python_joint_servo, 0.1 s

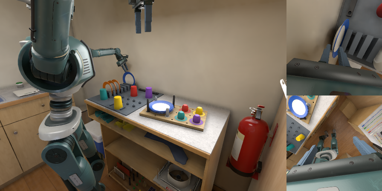R joints 157 39 -121 94 -40 105 -133, 360 -209 1374, 0 0 -100, 0 -100 0, 110. L joints 45 82 -41 57 90 -67 -81, 444 706 1047, 41 8 -91, -71 -59 -38, 24. Torso joints 489. Base. Camera 200 -749 1341, 26 89 -37, 96 -29 -2
right.servo_j([2.745, 0.682, -2.105, 1.642, -0.707, 1.825, -2.315])
right.gripper.move(0.110)
left.servo_j([0.791, 1.426, -0.713, 0.996, 1.567, -1.172, -1.421])
left.gripper.move(0.024)
torso.move(0.489)
base.move(0.000, 0.000, 0.000)

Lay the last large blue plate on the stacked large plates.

left.servo_j([0.804, 1.383, -0.711, 0.946, 1.544, -1.174, -1.449])
